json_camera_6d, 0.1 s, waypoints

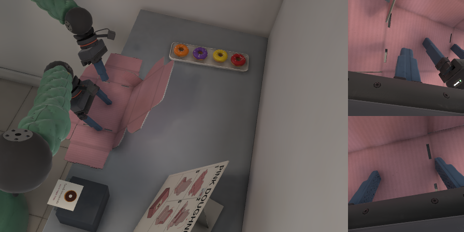R -241 -5 1272, 53 57 63, -20 81 -56, 99. L -244 -136 1315, 32 83 45, -25 53 -81, 0. Base. Camera 1889, 8 -55 -83
{"right": {"position": [-0.241, -0.005, 1.272], "rotation": [0.823, -0.169, -0.542, -0.202, 0.805, -0.558], "gripper": 0.099}, "left": {"position": [-0.244, -0.136, 1.315], "rotation": [0.914, -0.145, -0.379, -0.251, 0.532, -0.808], "gripper": 0.000}, "base": [0.000, 0.000, 0.000]}

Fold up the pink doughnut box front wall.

{"right": {"position": [-0.241, 0.002, 1.278], "rotation": [0.905, -0.063, -0.420, -0.202, 0.806, -0.556], "gripper": 0.099}, "left": {"position": [-0.297, -0.142, 1.322], "rotation": [0.919, -0.136, -0.369, -0.247, 0.530, -0.811], "gripper": 0.000}, "base": [0.000, -0.001, 0.000]}
